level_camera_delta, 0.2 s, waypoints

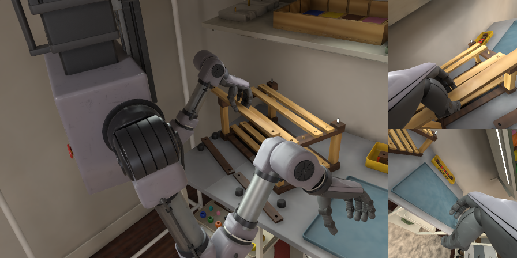R 271 649 576, 21 93 -31, 83 0 56, 52, tips 15 13 125, 24 80 126, 5 80 126, -14 80 122, -35 81 110. L 104 657 1149, 5 100 -7, -91 2 -42, 25, tips 15 -26 124, 22 -66 125, 5 -66 125, -12 -66 122, -31 -62 110. Base. Camera 924, -6 54 84, 99 11 0

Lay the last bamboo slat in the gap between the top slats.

R500500499500499500501t500500500i500500500m500500500r500500500l500500500 L584513533501500499486t503477492i499515495m500504498r500505498l500500500 B500500500
